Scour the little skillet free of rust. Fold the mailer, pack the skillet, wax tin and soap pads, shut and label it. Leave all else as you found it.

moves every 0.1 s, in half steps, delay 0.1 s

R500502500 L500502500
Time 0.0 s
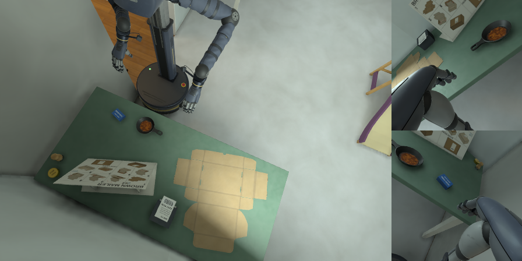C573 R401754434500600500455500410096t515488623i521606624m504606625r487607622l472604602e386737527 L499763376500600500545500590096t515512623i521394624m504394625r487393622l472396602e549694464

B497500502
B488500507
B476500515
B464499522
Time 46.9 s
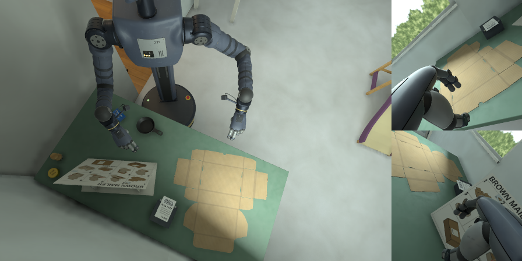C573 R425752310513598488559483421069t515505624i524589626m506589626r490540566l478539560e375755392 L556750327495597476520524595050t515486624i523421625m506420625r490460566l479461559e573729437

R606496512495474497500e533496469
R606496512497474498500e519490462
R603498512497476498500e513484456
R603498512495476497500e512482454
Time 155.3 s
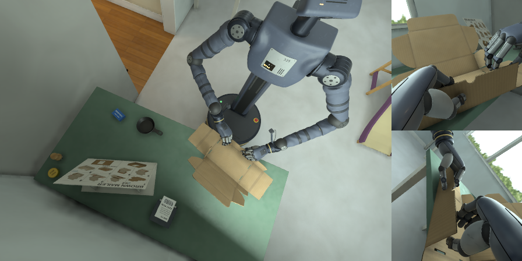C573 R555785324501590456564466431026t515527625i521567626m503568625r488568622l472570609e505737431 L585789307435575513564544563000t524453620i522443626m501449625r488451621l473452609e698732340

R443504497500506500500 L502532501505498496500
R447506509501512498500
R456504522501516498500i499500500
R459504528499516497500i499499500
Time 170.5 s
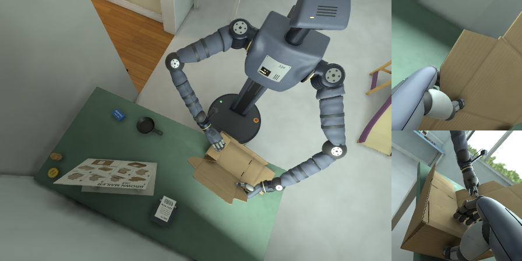C573 R544781317527591468559459431057t515509624i521580625m505580625r488580622l472582610e479701399 L567776256418535544536471589000t517460623i521447626m507450625r487452622l473451609e668711297

R500492500495500497500 L512502519483500515500
R500494500495500497500 L512502522482500517500
R501494498 L512504522482500517500
R501496498497500498500t499508499 L511506521481500516500
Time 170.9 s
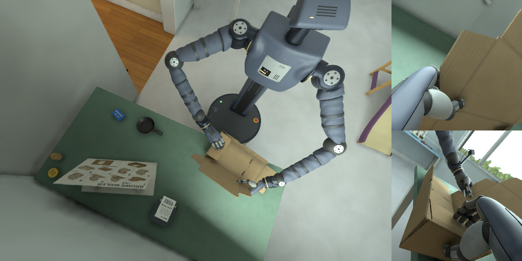C573 R543779318529589465558454432052t516511625i521578625m504579625r488575622l472577610e478701401 L570775259414531540537487592000t517460623i521447626m505450625r487453621l472452609e676720303

Rt499507500 L510506518483500515500l501501499
Rt499504500i500500499 L506506513
Rt499503500m500501500 L500508507
R502502497t500503500i500501500 L498508503500500500500
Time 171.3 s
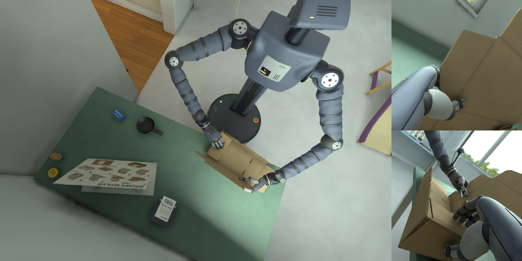C573 R543779318530588464557453433052t515512625i521578625m504579625r488575622l472577610e478701402 L572775262411527536538501593000t517460623i521447626m505450625r487453621l473453609e679727309

Rt500502500
hold
Ri500501500 L499508506497500501500
L501508513491500506500
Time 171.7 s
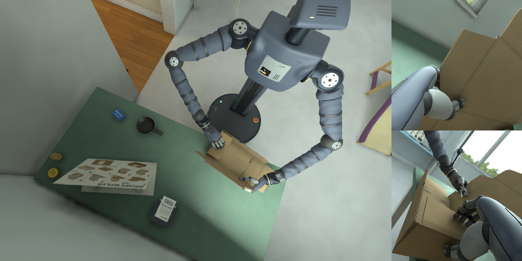C573 R543779318530588464557453433054t515511625i521579625m504580625r488575622l472577610e478701402 L573775262411527536538502593000t517460623i521447626m505450625r487453621l473453608e680727309

Rt501506499i500499500 L507508519484500511500t501467482r501504498
Rt501509499i500497500m500499500 L511510524480502513500
L511512524479500515500
Rt501509500i500497500m500497500r500498500l500499500 L511514524479500515500
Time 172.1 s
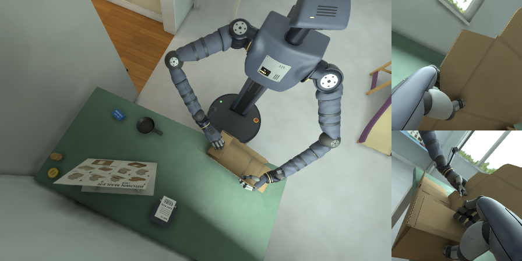C573 R543779318530588464557453433053t515511624i521578625m504580625r488575622l472577610e478701402 L574774265409524534538515591000t517460623i521447626m505450625r487453621l473453608e681732314

Rt500507500m500498500 L511514521483500513500
Rt500505500i500499500 L506514513491500506500
Rt500504500i500501500l500499500 L500514507497500501500
hold
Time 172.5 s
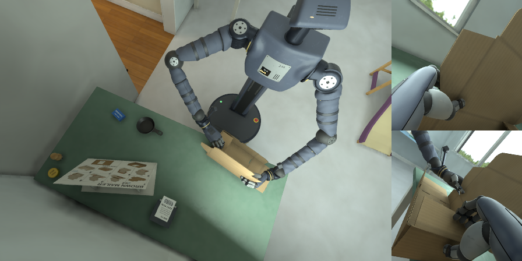C573 R543779318530588464557453433050t515512625i521576625m504578625r488573622l472576610e478701402 L577774268407519530535530589000t517460623i521447626m505450625r487453621l473453608e681737319

Rt500503500m500501500
R501504498502498501500t500503500i500501500 Lt500468483l501500500
R503512502505490503500 L496514500505500496500
R503522507509486508500t500502500 L494514499508500495500
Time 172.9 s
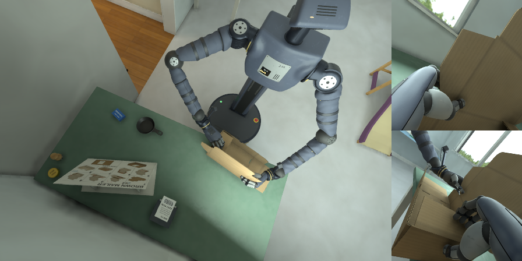C573 R543779318530589464558453433051t515511625i521577625m504579625r488573622l472576610e478700401 L577774268407519530535531588000t517460623i521447626m505450625r487453621l473453608e681737319

R503528507513490510500
R502528508514494511500 L496514502502500497500
R501526510515498514500t500501500i500502500m500501500r500507500l500507500 L498514503
R498524511513500513500r500507500
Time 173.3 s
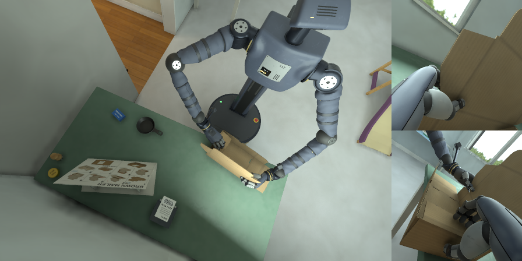C573 R544783319526593473566463434050t515513625i521578625m504579625r487575622l472576610e480695393 L576774267407520531535528589000t517460623i521447626m505450625r487453621l473452609e681737318

R499516506507500507500i500502500r500506500
hold
R500506500i500501500r500501500
Rm501498500r500499500
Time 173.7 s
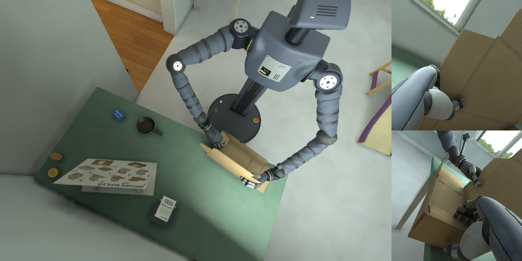C573 R544786321521595479568470433052t515514625i521580625m504582625r487582622l472582610e481694391 L576774267407520531535528589000t517460623i521447626m505450625r487453621l473452609e681737318

R498506499502500504500t500506500m501500500r500495500l500496500
R494506491501498517500t500505500 Lt499468483
R490506482498496529500t500505500r501500500
R487506480498496537500t500504500r500501500l500496500
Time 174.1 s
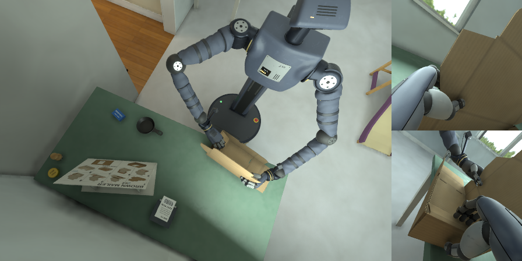C573 R543786321516597479570474433049t515517625i521581625m505582625r487580622l472579610e481694391 L576774267407520531535528589000t517460623i521447626m505450625r487453621l473452609e681737318

R487506480497496538500t500504500m499500500r500502500
R488508481498494537500t500504500i500499500l501496500
R492512483499492535500t500504500l501496500
R493510484498490534500t500504500i500499500l500496500
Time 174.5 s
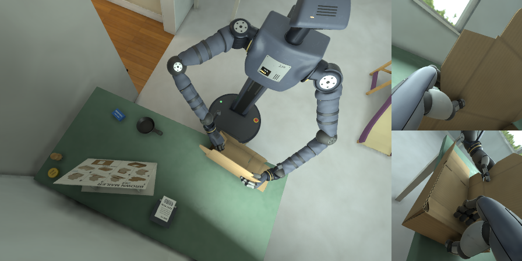C573 R540787317490597477577493436046t515521625i521582625m504583625r488581622l472575610e482696390 L576774267407520531535528589000t517460623i521447626m505450625r487453621l474453608e681737318

R492512486496492533500t500507498i499495500m500498500r500499500l500505500
R489516491496494528500
R489520495498494522500t500507498i499494500m500497500l500505500 Lt498469483
R486522496497492520500t500506499i500495500r500499500
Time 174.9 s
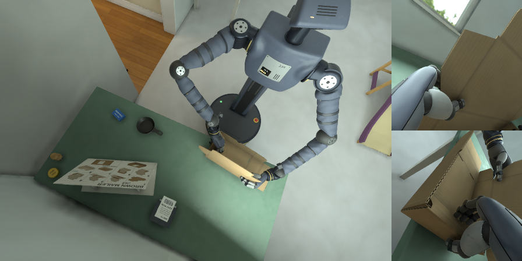C573 R537788314469591474580510441041t515525624i521581625m504581625r488580622l472577610e485697385 L576774267407520531535528589000t517460623i521447626m505450625r487453621l474453608e681737318

R485522498498494518500t500506499i500495500m500498500r500499500
R491516499t501506499i500495500m500497500l500498500
R496508500499500502500t500502500i500497500m500498500r500499500
R497504501497500498500t500501500m500498500l500497500
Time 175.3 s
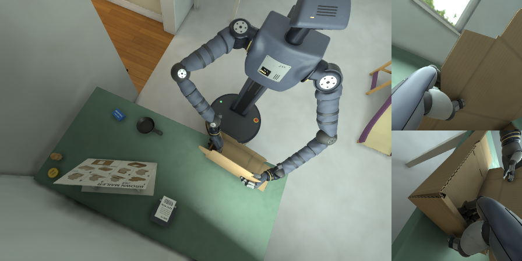C573 R535792313460587471581519444031t515531623i521577625m504579625r488580622l472578610e486699384 L576774267407520531535528589000t517460623i521447626m505450625r487453621l474453608e681737318

R497504501498500496500t500502500i500497500m500498500r500499500
R498504499t500504499i500496499r500499500l500498500
R498504499498500496500
R497504501494500491500t500505499i500495499m500498499r500498500l500498500
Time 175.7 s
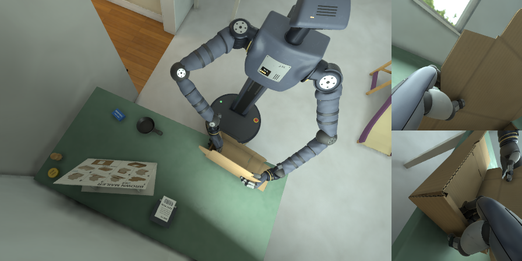C573 R535792314461587470581516444028t516533623i521576625m504576625r488579622l472575610e486700385 L576774267407520531535528589000t517460623i521447626m505450625r487453621l474453608e681737318

R497504501490500486500t500506499i500495500
R497504501489500484500t501506499i500494500
R497504501489500484500t501508498i500493499m500498500r500498500
R498504499489500484500t502509497i500492499m500498500l500499500
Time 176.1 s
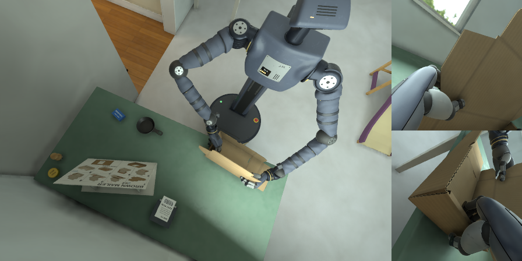C573 R534792314469588464582505443025t515534623i521575625m504574624r488577622l472573610e483704392 L576774267407520531535528589000t517460623i521447626m505450625r487453621l474453608e681737318

R498506499487500483500t502510497m500497500r500498499 Lt497469483i498523488r501503499
R498506499487498483500t502511497i500492499r500497499
R500506500489498484500t502513496m500497500
R500506500489500484500t503514495i499491498m500497499l500499500
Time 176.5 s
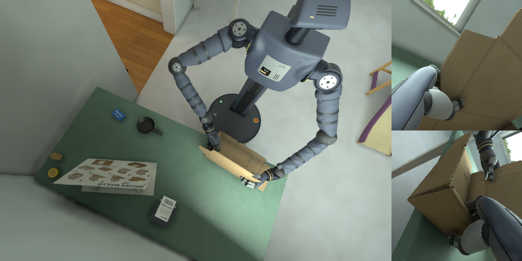C573 R534792314480588456582490443023t515535623i521573625m504573625r488574621l472573610e482710400 L576774267407520531535528589000t516460623i521447626m505450625r488453621l474453608e681737318

R500506500487500483500t503515495i499490498m500496499r500499500
R500508500487500483500t504516495m500495499r500499500
R501508498489500484500t504516495i500489498l500499500
Rt505517494m500494498r500498500
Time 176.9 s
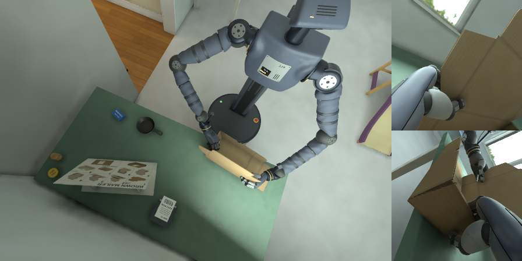C573 R534792314491586449580476445021t514536622i521572625m504573625r488573621l472572610e482717408 L576774267407520531535528589000t516460623i521447626m505450625r488453622l474453608e681737318

R503506495t506517494
Rt506518493i499489497r500497500
Rt506519492i499488497m500494498l500498499
R503506495500498500500t504514495i499492498m500496499
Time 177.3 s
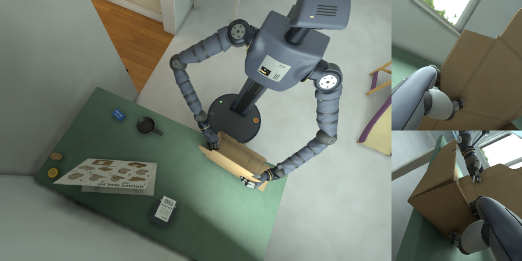C573 R534792314494585447579472445020t514537622i521571625m504572625r488573621l472572610e482719411 L576774267407520531535528589000t516460623i521447626m505450625r488453622l474453608e681737318

R504504490508498510500t501504499i500498500m500499500r500499500l500499500 Lt497470484
R503504488515498521500t500499500i500501500m500501500r500501500l500501501
R500504486517496525500t500498500i501502500m500502500r500503500l500503501
R498504485519496526500r500502500l500502500
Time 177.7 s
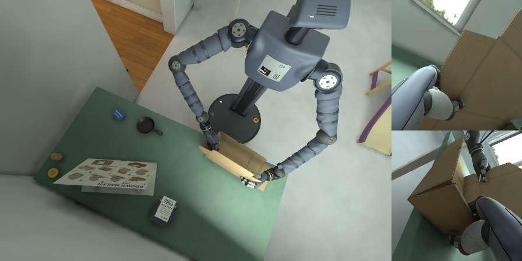C573 R534792313486587453582484445023t514534623i521573625m504573625r488573621l472572610e481713405 L576774267407520531535528589000t516460623i521447626m505450625r488453622l474453608e681737318

R497502486518496528500r500499500
R496500491518496528500i500499500r500496500
R496500491518496528500m500498500r500497500
R495502490517498525500t499502500i499498500m500496500
